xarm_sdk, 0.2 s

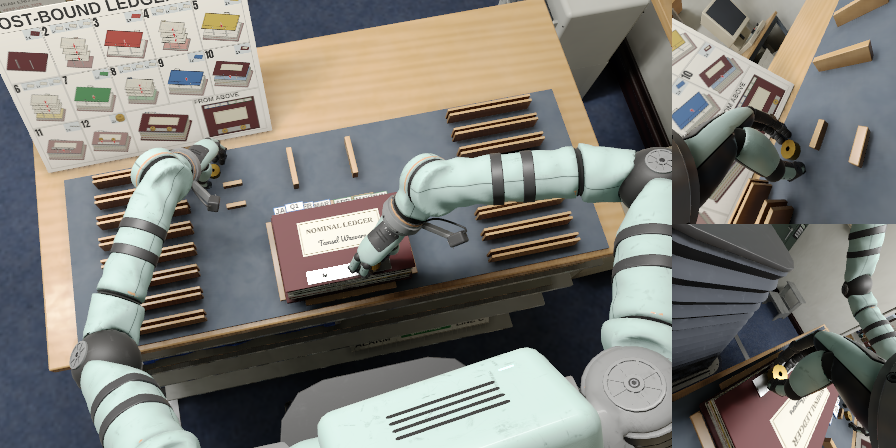R 326 -41 99, 0 -1 -100, -37 93 -1, 16, tips 12 25 104, 20 53 104, 5 55 105. L 578 198 20, 0 0 -100, -86 51 0, 37, tips 13 -14 104, 20 -64 105, 5 -64 105. Base. Camera 57 90 1132, 32 -8 -95, -21 -98 1
right.set_servo_cartesian([326.2, -40.5, 99.0, -179.4, -0.3, -158.3])
right.set_gripper_position(171)
right.move_thumb(12.0, 25.1, 104.3)
right.move_index(19.9, 53.0, 104.5)
right.move_middle(5.0, 54.8, 105.3)
left.set_servo_cartesian([577.8, 198.0, 20.5, -180.0, -0.2, -120.5])
left.set_gripper_position(393)
left.move_thumb(13.0, -14.5, 104.4)
left.move_index(19.9, -64.2, 105.3)
left.move_middle(5.2, -64.5, 105.4)
base.move(0.0, 0.0, 0.0)

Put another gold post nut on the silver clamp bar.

right.set_servo_cartesian([326.8, -40.9, 97.8, -179.8, -0.1, -183.8])
right.set_gripper_position(19)
right.move_thumb(12.9, 40.8, 99.5)
right.move_index(18.6, 45.7, 102.1)
right.move_middle(4.7, 45.7, 102.1)
left.set_servo_cartesian([578.5, 198.3, 20.0, -180.1, -0.3, -120.4])
left.move_thumb(13.1, -14.1, 104.4)
left.move_index(20.6, -64.0, 105.0)
left.move_middle(5.2, -64.1, 106.0)
base.move(0.1, -0.1, 0.0)
